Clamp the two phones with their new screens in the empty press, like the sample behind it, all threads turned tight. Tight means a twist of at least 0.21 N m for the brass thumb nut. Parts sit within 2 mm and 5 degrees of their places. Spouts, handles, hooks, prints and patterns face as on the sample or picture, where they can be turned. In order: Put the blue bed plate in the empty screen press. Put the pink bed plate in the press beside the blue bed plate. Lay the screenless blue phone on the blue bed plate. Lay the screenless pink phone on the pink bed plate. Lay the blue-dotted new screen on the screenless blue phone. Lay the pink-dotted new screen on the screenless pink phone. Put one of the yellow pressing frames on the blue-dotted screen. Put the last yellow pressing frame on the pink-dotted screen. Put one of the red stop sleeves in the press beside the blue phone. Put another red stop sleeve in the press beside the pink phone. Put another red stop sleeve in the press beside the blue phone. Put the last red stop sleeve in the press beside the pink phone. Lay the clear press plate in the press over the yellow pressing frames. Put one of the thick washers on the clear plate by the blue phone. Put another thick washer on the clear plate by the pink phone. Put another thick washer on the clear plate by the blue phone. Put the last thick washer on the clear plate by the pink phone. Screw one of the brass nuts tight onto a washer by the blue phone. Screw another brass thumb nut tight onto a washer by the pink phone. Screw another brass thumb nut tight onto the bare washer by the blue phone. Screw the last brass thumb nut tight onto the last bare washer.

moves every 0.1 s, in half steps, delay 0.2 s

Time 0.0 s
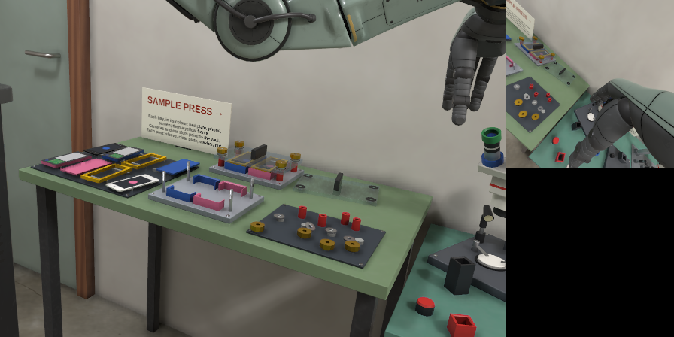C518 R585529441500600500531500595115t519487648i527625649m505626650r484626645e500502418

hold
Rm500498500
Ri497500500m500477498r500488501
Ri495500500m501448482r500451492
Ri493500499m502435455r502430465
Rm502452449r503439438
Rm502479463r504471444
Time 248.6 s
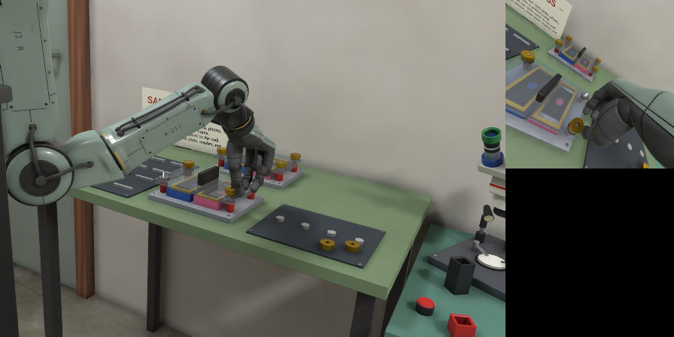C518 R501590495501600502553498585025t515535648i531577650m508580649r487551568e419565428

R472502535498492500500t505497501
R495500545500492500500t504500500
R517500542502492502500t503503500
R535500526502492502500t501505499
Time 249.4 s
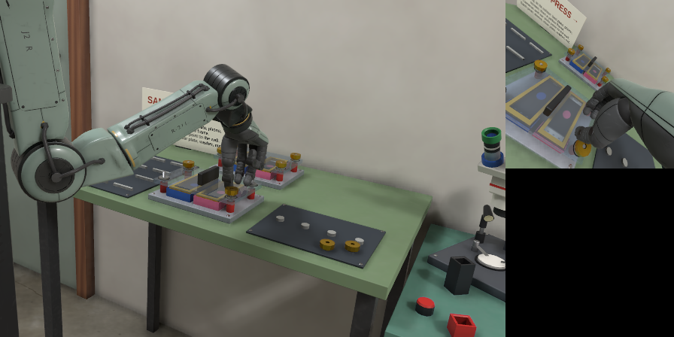C518 R501591504501600501542498591025t527535648i531577650m508580649r487551568e424565431

R485502451500490500500t492493501
R462502468500492500500t496491501
R455502489500492500500t499493501
R459502511500492500500t502495501
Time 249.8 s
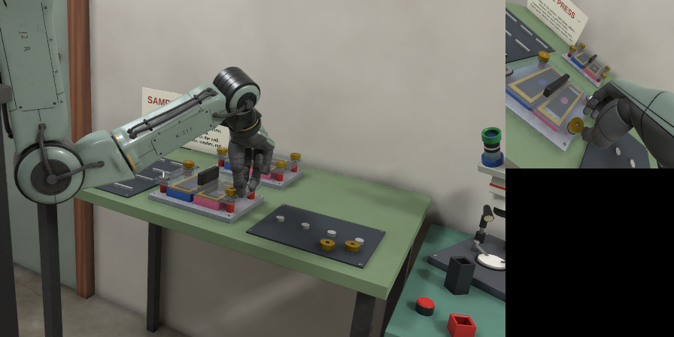C518 R501591495501600502536498593027t515532648i531577650m508580649r487551568e423565430

R469500530500492500500t503498501
R486500542500492502500t504501500
R507500546500492502500t504504500
R528500535500492500500t503507499
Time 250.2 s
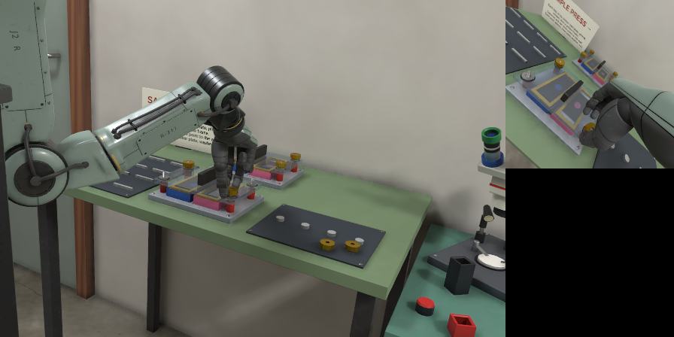C518 R492591500501600502530498595038t517522649i531577650m508580649r487551568e418565428

R546500519500492500500t500509499
R550500495502492500500t495509499
R543500469502490500500t491504499
R519502452500490500500t490498500
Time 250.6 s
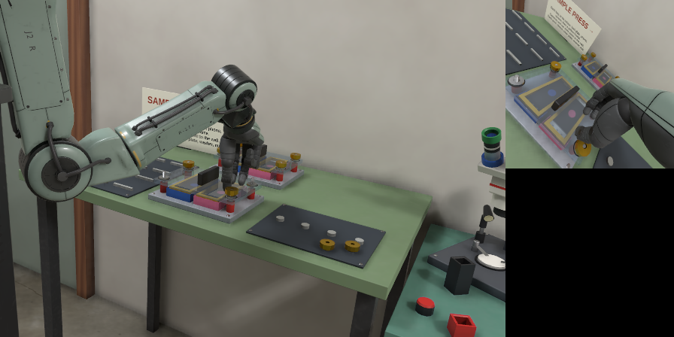C518 R497591505500600501525498597027t527532648i531577650m508580649r487551568e425565432

R495502450500492500500t493493501
R470502463500492500500t496491502
R458500480500492500500t500491501
R458500503498492500500t503494501
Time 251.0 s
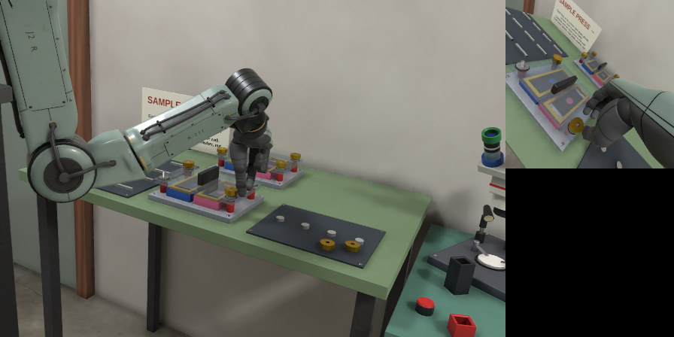C518 R499591496500600502517498598027t514532648i531577650m508580649r487551568e425565431

R462502522498492500500t505497500
R478500539500492500500t504500500
R499500546500492500500t504503500
R522500540500492500500t502506500
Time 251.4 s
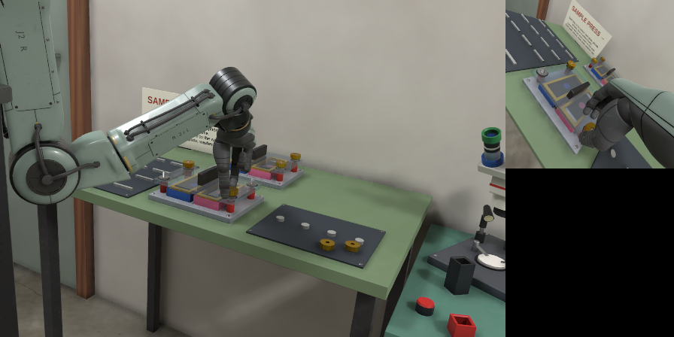C518 R491591499501600502511498599037t518523649i531577650m508580649r487551568e422565430

R541498528502492500500t499508499
R549498503502490500500t494508499
R548500475500490500500t491503499
R527502457500492500500t491498500
